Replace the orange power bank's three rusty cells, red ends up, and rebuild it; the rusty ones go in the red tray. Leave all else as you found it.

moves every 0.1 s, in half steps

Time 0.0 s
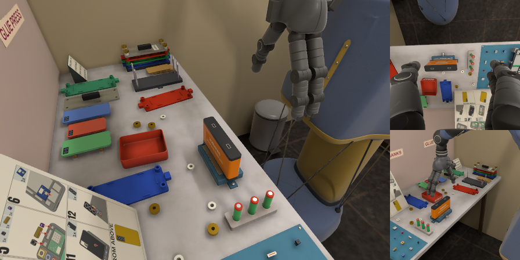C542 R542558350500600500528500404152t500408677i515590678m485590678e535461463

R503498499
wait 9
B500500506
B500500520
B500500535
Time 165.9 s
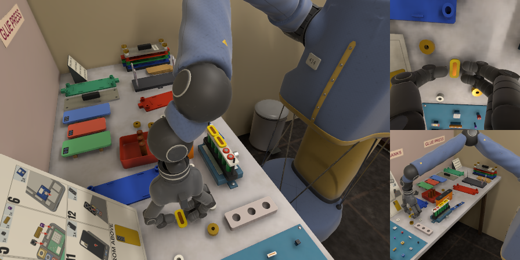C542 R490631316500600500593500538026t500475658i515523660m485523660e510505421

R504504501
hold
hold
Rt500505500i500496500m500496500
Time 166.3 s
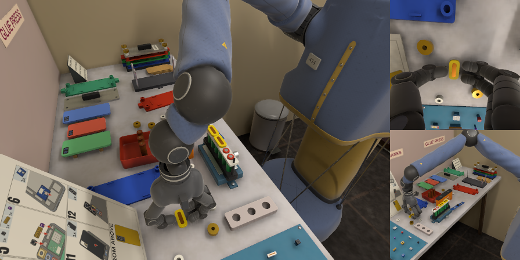C542 R490631316500600500593500538026t500475658i515523660m485523660e509506421

Rt500506500i500495500m500495500
Rm500495500
Rt500503500i500495500m500495500
Rt500498500i500499500m500499500
Rt500500499i500499499m500499499
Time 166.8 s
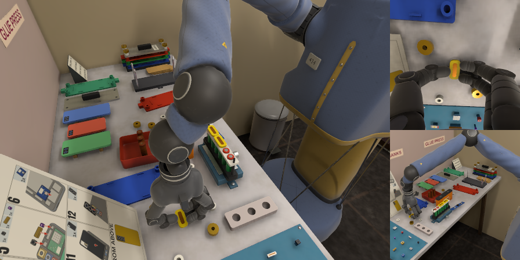C542 R490631316500600500593500538017t500479659i515518660m485518660e510506421

Rt500502498
Rt500503499i500498499m500497499
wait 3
Rt500503499i500498500
hold
R502496501
R502492501
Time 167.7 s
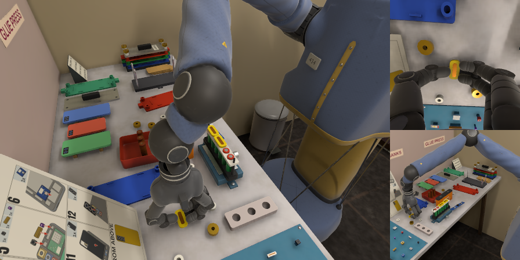C542 R490631316500600500593500538015t500480658i515517660m485517660e510506421

R502480501
R503464499t500504499i500497499m500497499
R503438499e521468502
R504418501
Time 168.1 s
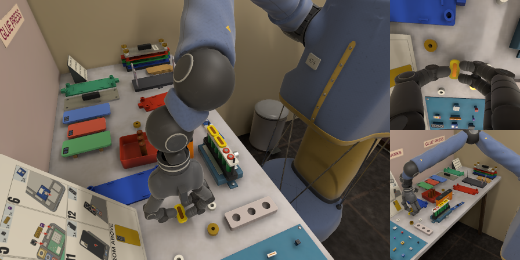C542 R490622316500600500593500538015t500480659i515517660m485517660e512501422

R512402509
R519394518
R532400534
R545412548
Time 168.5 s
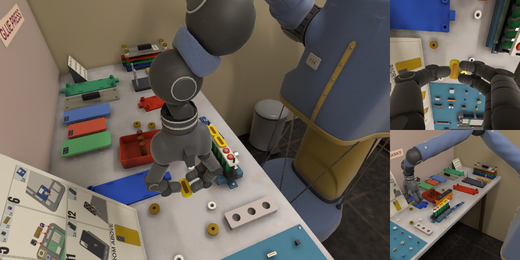C542 R495602321499600499593501538015t500480659i515517660m485517660e517489429

R559440562t500505497i500496498m500496498e505448562
R569462571
R575484577
R576500580
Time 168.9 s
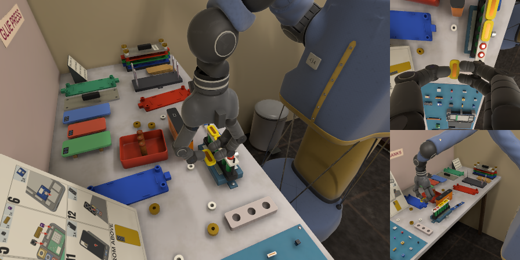C542 R509595336499600499593501538015t500480659i515517660m485517660e516479444

R575518577e475492561
R568530568e476502549
R548540547e475514524
R528544526e476522506
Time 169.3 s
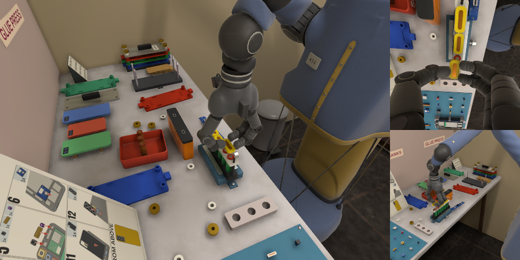C542 R520602349499600499593501538015t500480659i515517660m485517660e512478455

R512538509e483522495
R506524502e488516493
R503510499e493510495
hold
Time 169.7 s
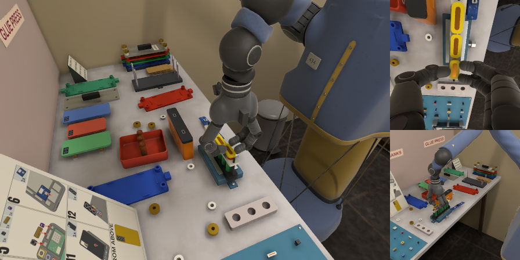C542 R521606350500600500593500538015t500480659i515517660m485517660e509481454

hold
hold
R503498499
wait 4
R503498497
Ri500496499m500497499
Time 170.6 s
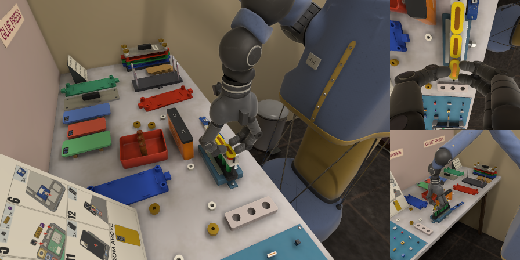C542 R521606350500600500593500538015t500480659i515517660m485517660e509481454

hold
hold
R502506501499500502500i500496498m500496499
R501512503499500504500t500506497i500495498
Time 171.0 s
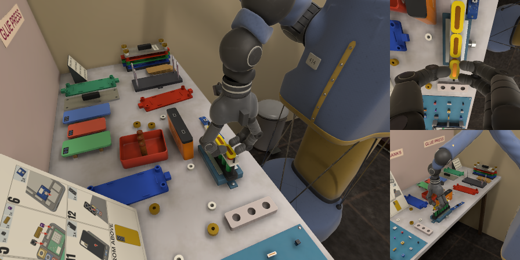C542 R521607349499600500593501538015t500480659i515517661m485517660e509481454

R502514501t500506496
R503512499
R503508499
R503508499
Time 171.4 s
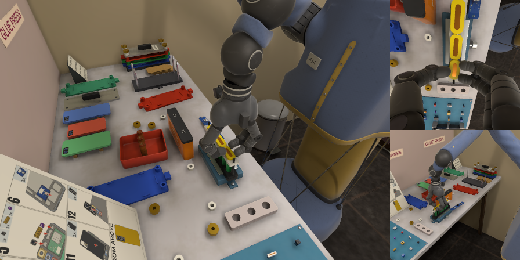C542 R521609350498600499593502538015t500480658i515517660m485517660e509482454

R503508499500500500500
hold
R503506499
R503504499
R503500499
hold
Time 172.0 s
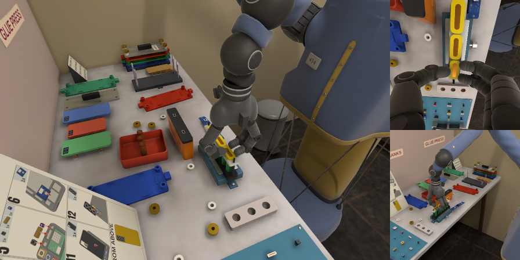C542 R521609350499600499593502538015t500480658i515517660m485517660e508482454

R501500498
R501504498
R501506498
hold
hold
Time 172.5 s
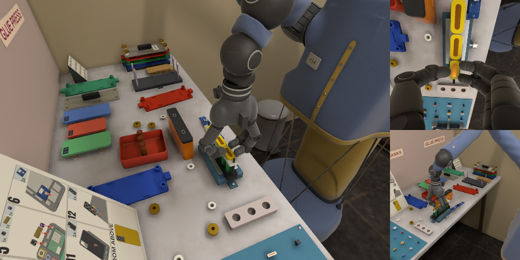C542 R520609350499600499593502537015t500480658i515517660m485517660e508482454

R503504499
R503500499
R501500498
hold
R501504498
R501506498
hold
R501508498
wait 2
R501502498t500503499i500497499m500498500
R501500498t500500501i500499500m500499500
Rt500498500i500501500m500501500
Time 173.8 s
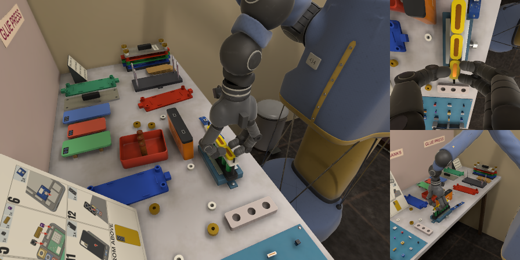C542 R520609350499600499593502538015t500480658i515518660m485518660e508482454

Rt500497500i500503500m500503500
Rt500495500i500504500m500504500
R503498499i500505500m500505500
hold
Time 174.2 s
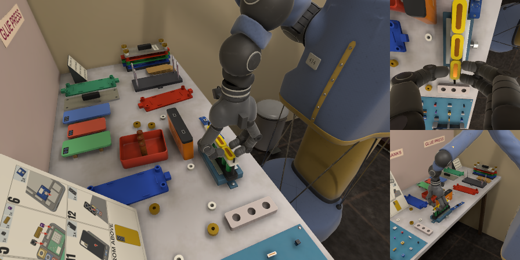C542 R520609349499600499593502538023t500476659i515522660m485522660e508482454

hold
hold
hold
R503494499
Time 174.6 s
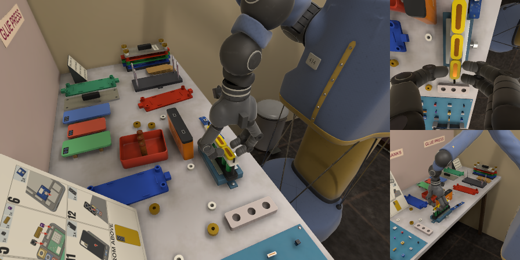C542 R520609349498600499593502538026t500475659i515524660m485524660e508482454

R503488499
R503484499
R502484501
hold
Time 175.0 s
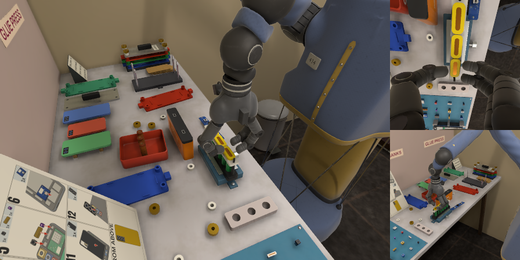C542 R520606350498600499593502538026t500475659i515524660m485524660e509481455

R503496499
hold
hold
Rt500505500i500496500m500496500
Rt500504499i500498499m500498499
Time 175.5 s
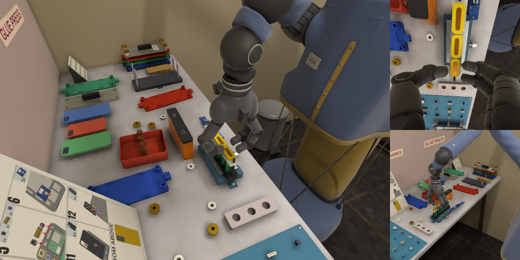C542 R520606350498600499593502538024t500476659i515523660m485523660e509481455

Rt500509496i500493497m500493497
Rt500501500i500499500m500499500
Rt500505497i500495498m500495498
Rt500498502i500500501m500500501
Rt500502500i500497500m500497500
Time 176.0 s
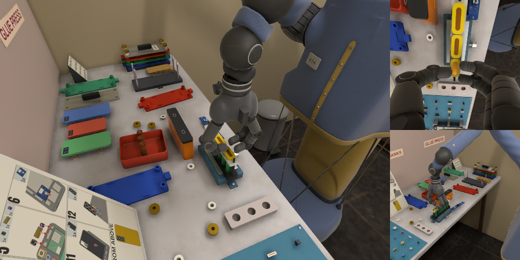C542 R520606350498600499593502538012t500483656i515517658m485517658e509481455

R503504499t500497503i500502502m500502502
R503508499i500501501m500501501
R501512498t500498501
R501510498
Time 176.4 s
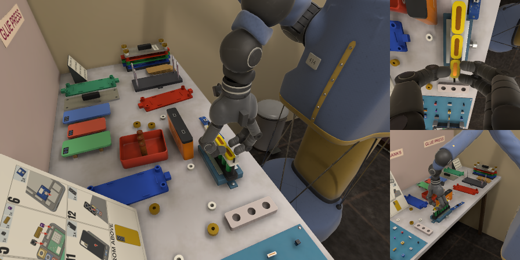C542 R520608350499600499593502538015t500480659i515518660m485518660e508482454

R503506499
hold
Ri500501501m500501501
hold
R503500499i500501502
R503494499m500501502e504494500
R503488499
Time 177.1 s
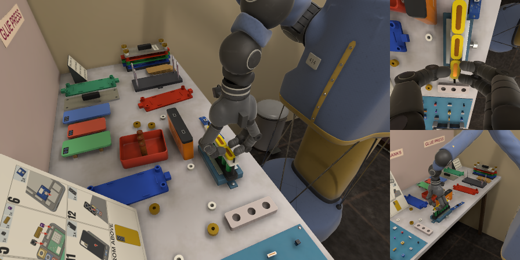C542 R520608349499600499593502538015t500480658i515518660m485518660e509482454

R508486501i500502501m500501501
R512490503i500500499
R512496503m500500499
R510500502
